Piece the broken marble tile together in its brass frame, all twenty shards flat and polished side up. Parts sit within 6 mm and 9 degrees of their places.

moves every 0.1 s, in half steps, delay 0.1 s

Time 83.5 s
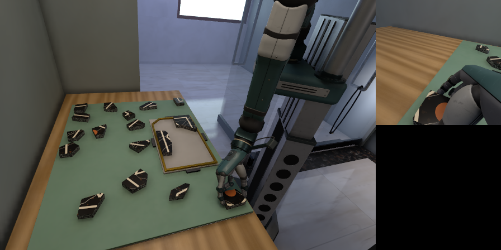C534 R544622340522581446407500463041t514508624i515585625m506544565e556493379

Rt501495500m500500506
Rt501498500i500503500m500500506
Rm500500505
hold
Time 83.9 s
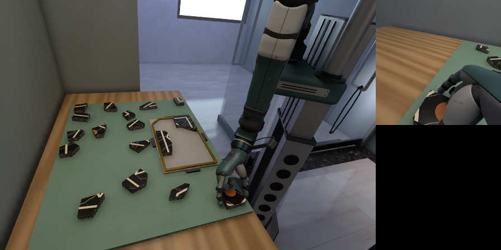C534 R544622340522581446407500463049t515503624i515591625m506544572e556493379

Rm500500502
hold
Rm500500501
R500496500
R500478500503496505500
R500462498506490510500t500505500i500495500
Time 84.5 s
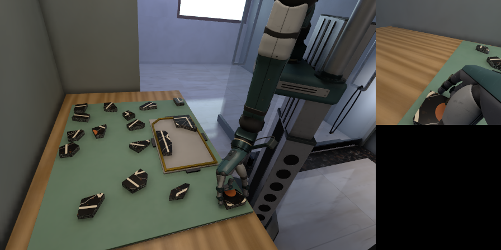C534 R544621340522581446407500462049t515503624i515591625m506543574e556493379

R501462496513476522500
R503474495521464534500t500501500i500499500
R503484495526456539500t500506500i500496500m500500499
R503490495527454541500t500501500i500499500m500501500
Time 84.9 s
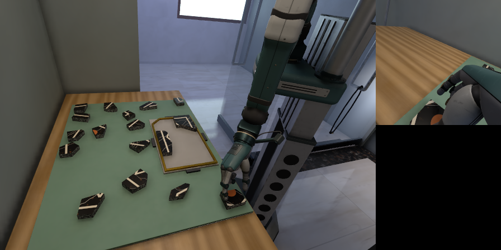C534 R544615340513592463421487440044t515507624i515587625m506543574e559483382

R503492495525454541500t500505500i500495500m500500499
R505494495525452541500t500499500i500501500m500500501
R507496496525452541500i500501500
R507498496523452540500
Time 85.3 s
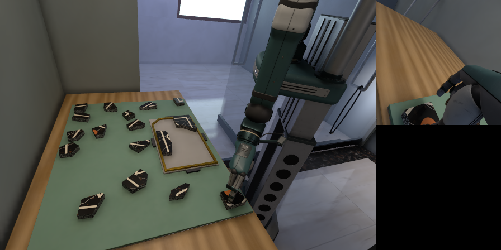C534 R544614340496598481448481417040t515510624i515585626m506543574e561480382

R507502498523452540500
R506504499523452540500t500499500
R506508499523452540500
R506510499521452540500
